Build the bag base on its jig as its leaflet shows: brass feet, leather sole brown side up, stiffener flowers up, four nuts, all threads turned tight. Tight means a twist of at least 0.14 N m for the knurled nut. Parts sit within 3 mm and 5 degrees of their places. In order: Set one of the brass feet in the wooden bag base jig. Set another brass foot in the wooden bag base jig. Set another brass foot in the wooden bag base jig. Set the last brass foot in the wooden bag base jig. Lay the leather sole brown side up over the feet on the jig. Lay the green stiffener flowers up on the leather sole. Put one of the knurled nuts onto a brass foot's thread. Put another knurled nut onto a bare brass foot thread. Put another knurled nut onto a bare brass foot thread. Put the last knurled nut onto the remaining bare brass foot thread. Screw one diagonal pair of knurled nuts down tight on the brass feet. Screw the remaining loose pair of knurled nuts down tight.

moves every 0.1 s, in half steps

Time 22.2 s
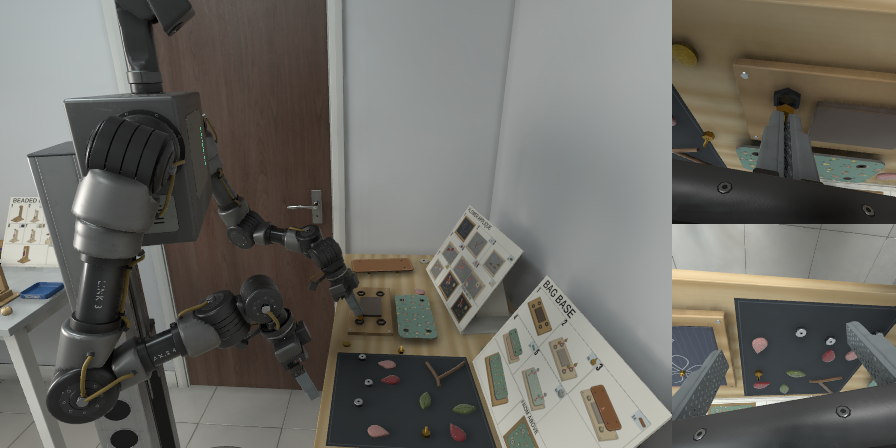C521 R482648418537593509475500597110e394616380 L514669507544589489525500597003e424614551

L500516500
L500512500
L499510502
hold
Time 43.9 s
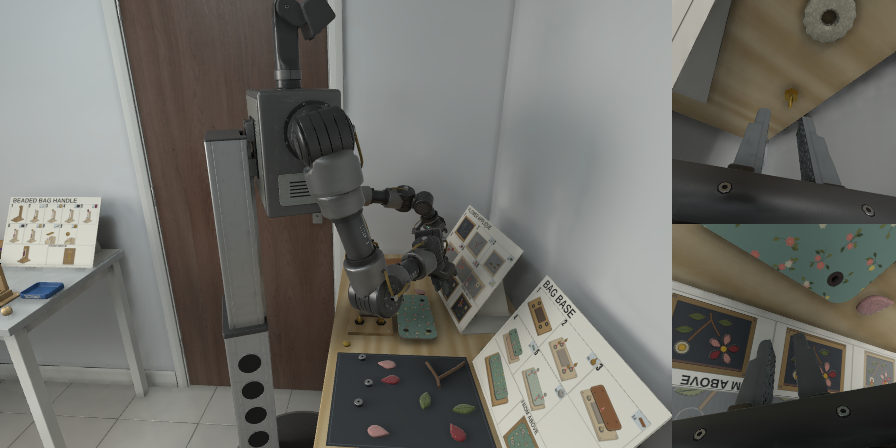C521 R581662527530591528433499574018e520618450 L607664620543589513470500595026e509599602

L528540519501502498500
L508530506
hold
L499500502
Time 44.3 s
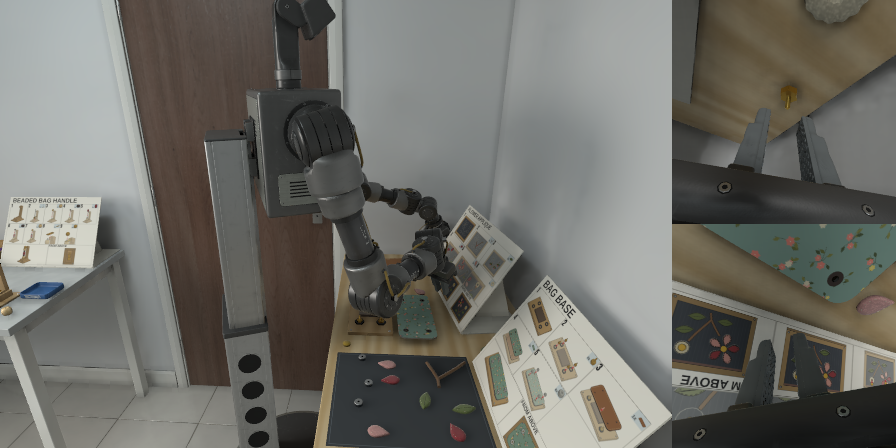C521 R581662527530591528433499574018e520618450 L611670622544589513471500596026e516594602

hold
hold
L497512500
L494524501
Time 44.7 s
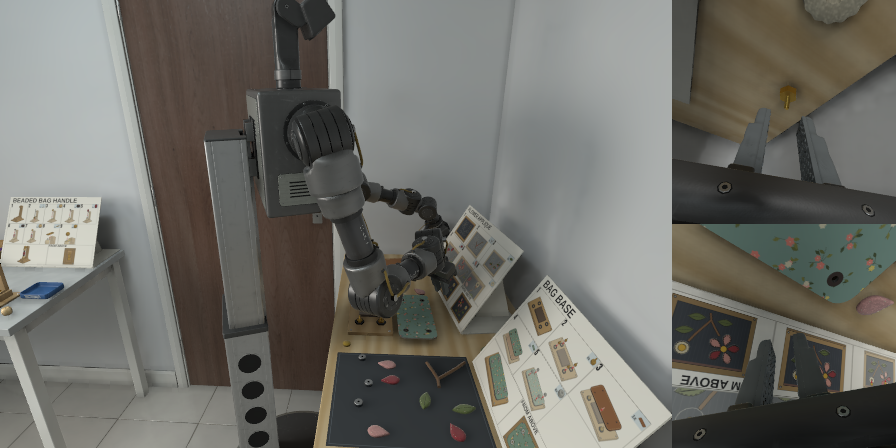C521 R581662527530591528433499574018e520618450 L611670623544589513470500596026e516594602

L496530499
L498526499
L500516500
hold
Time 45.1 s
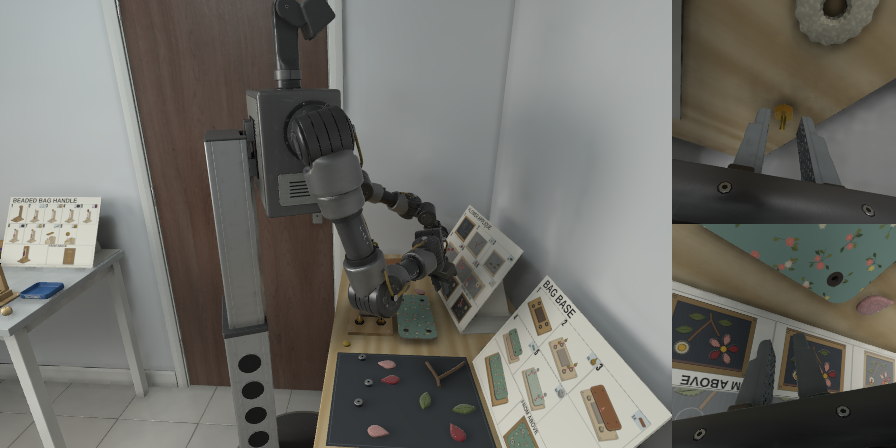C521 R581662527530591528433499574018e520618450 L610675623544589513470500596026e518593600

L500500500
L498500499502500501474
hold
hold
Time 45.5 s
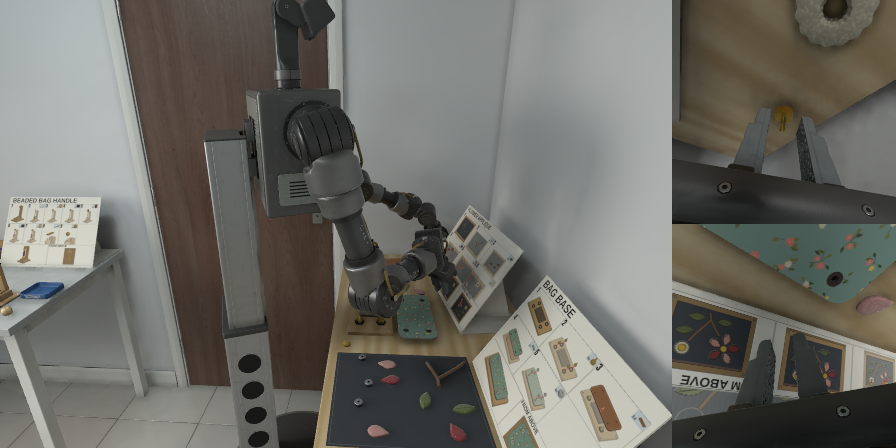C521 R581662527530591528433499574018e520618450 L610676623543589514471499596022e518593600

hold
hold
hold
hold
hold
